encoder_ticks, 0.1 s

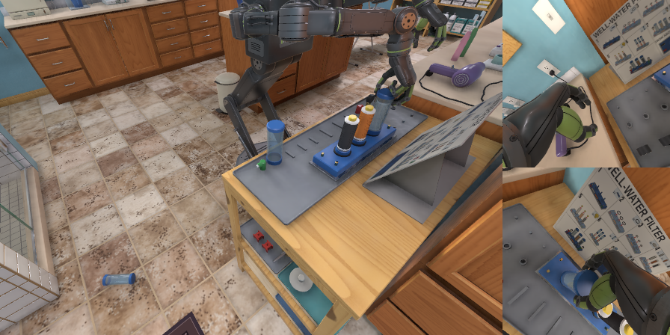R joints 101 12 -99 71 -91 75 -133, 558 -7 977, -31 -8 -95, 93 20 -32, 53, tips 15 12 124, 24 79 125, 6 81 125, -10 40 61, -21 40 55. L joints 103 71 -87 113 73 -73 43, 495 321 1048, 4 0 -100, -100 0 -4, 41, tips 15 -19 124, 23 -74 126, 6 -75 126, -10 -40 66, -22 -39 60. Torso joints 386. Base. Camera 861 -816 1379, -57 42 -70, 62 78 -3
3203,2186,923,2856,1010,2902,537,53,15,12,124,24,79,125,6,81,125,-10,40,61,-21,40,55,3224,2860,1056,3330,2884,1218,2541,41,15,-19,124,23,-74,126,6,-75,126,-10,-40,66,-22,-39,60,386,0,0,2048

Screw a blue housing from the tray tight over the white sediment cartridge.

3222,2172,896,2863,989,2955,809,38,16,35,121,23,68,124,5,67,122,-10,40,59,-21,40,53,3224,2860,1056,3331,2884,1217,2542,41,15,-19,124,24,-75,126,6,-75,126,-10,-40,66,-21,-39,59,386,0,0,2048
